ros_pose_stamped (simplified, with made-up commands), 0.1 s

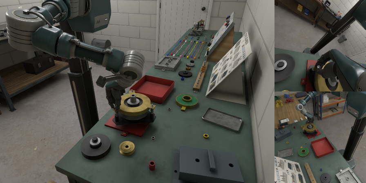R 380 -345 122, 1 1 -100, -89 46 0, 4, tips 14 37 125, 24 56 125, 5 55 125, -10 43 56, -22 42 51. Base. Camera 713 -848 534, -37 78 -51, 91 42 -2
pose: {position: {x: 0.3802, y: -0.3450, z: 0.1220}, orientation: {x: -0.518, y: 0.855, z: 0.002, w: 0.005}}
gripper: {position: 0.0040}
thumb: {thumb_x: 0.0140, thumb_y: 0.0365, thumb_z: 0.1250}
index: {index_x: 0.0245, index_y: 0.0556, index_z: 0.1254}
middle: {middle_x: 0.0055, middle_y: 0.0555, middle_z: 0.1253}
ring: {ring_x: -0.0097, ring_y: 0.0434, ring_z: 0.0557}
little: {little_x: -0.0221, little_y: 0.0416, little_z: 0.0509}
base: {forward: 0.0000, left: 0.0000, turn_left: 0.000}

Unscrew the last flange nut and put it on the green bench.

pose: {position: {x: 0.3799, y: -0.3439, z: 0.1213}, orientation: {x: -0.710, y: 0.704, z: 0.001, w: 0.002}}
gripper: {position: 0.0000}
thumb: {thumb_x: 0.0135, thumb_y: 0.0410, thumb_z: 0.1240}
index: {index_x: 0.0240, index_y: 0.0531, index_z: 0.1249}
middle: {middle_x: 0.0055, middle_y: 0.0539, middle_z: 0.1253}
ring: {ring_x: -0.0098, ring_y: 0.0437, ring_z: 0.0555}
little: {little_x: -0.0218, little_y: 0.0416, little_z: 0.0509}
